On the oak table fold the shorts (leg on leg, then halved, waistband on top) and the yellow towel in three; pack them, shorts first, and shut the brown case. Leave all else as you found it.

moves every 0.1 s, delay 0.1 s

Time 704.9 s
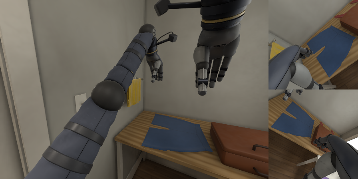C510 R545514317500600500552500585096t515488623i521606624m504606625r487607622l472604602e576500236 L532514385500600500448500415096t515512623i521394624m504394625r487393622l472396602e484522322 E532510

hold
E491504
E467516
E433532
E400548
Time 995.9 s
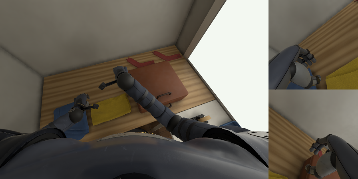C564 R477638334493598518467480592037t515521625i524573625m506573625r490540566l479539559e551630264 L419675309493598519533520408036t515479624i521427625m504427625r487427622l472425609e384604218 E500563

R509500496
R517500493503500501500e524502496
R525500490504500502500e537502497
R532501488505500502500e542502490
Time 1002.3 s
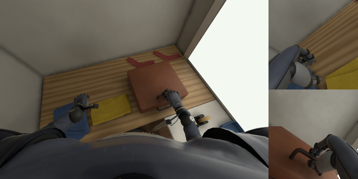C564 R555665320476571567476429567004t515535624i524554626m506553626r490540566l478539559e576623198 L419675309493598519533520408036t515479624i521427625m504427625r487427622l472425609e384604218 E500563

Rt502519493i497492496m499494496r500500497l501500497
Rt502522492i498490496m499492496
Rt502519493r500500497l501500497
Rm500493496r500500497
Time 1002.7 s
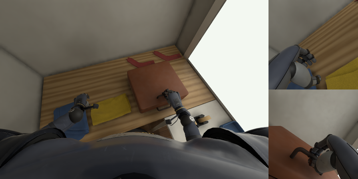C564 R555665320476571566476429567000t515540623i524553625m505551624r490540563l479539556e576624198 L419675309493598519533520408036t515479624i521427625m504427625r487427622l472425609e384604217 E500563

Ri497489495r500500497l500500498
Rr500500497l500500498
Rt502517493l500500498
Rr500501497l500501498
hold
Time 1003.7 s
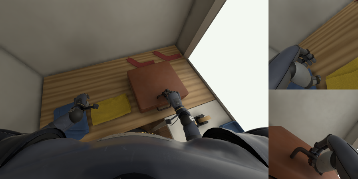C564 R555664320477571566476430567000t515540623i524552625m506551624r490542557l478541552e578623198 L419675309493598519533520408036t515479624i521427625m504427625r487427622l472425609e384604217 E500563

R500493500498499499500
R500493500
R500493500499500499500
R500493501499500499500
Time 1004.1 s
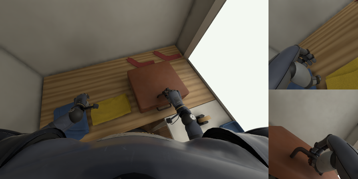C564 R554662321477573564475432569000t515540623i524552625m505551624r490542556l478542551e585621199 L419675309493598519533520408036t515479624i521427625m504427625r487427622l472425609e384604217 E500563

R500493501498500500500
R500493500
R500493500499500499500
R500492501499500499500
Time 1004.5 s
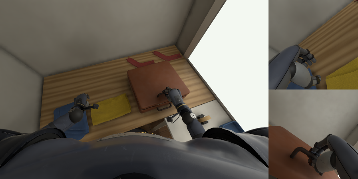C564 R554660321477575563475433570000t515540623i524552624m505550624r490542556l478542551e593619201 L419675309493598519533520408036t515479624i521427625m504427625r487427622l472425609e384604217 E500563

R500492501499500499500
R500493501499500500500
R500494501498500499500
R500493501
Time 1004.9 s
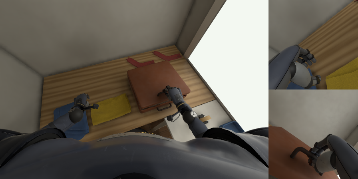C564 R554657322478576561474435572000t515540623i524552624m505550624r490542556l478542551e602615206 L419675309493598519533520408036t515479624i521427625m504427625r487427622l472425609e384604217 E500563

R499492501
R499492501499500500500e520490513
R499493501e524487516
R500494501498499499500e522487515
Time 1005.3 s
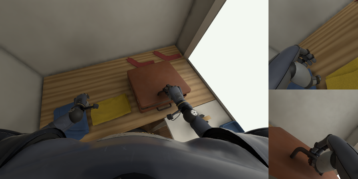C564 R554654323479577560474437573000t515541623i524552624m505550624r490542556l478542551e611611211 L419675309493598519533520408036t515479624i521427625m504427625r487427622l472425609e384604218 E500563

R500494501e517490513
R499492501499500499500t500517493i497489496m500495498r500501499e515491512
R499492501499500499500
R500493501498500500500
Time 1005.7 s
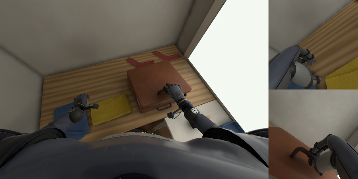C564 R553652324480579558473438574000t515541623i523552625m505550624r490543556l478542551e617608217 L419675309493598519533520408036t515479624i521427625m504427625r487427622l472425609e384604217 E500563

R500494501498500500500
R499493501499500499500
R499493502499500499500
R500494501
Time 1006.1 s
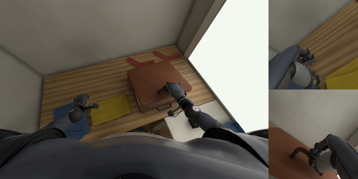C564 R553650325480580556473441576000t514541623i523552625m505550624r490543555l478542551e621605221 L419675309493598519533520408036t515479624i521427625m504427625r487427622l472425609e384604217 E500563

R500493501498500499500
R499493501
R499493502499499499500
R500494501498499500500
